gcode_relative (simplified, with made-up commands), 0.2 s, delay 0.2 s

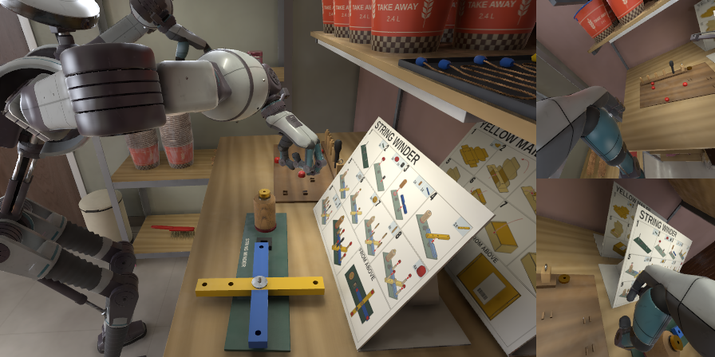R 655 -454 1008, -1 0 -100, 42 -91 0, 20, tips 24 30 133, 25 87 135, 9 55 93. L 508 15 1203, 0 0 -100, -100 0 0, 119, tips 21 14 152, 30 -130 154, 6 -130 154. Camera 270 -1134 1406, 35 81 -47, 91 -41 -2

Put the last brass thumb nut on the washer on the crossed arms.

T1 G91 G1 X40.0 Y9.1 Z-10.7 A-0.1 B0.3 C8.4 S20.5
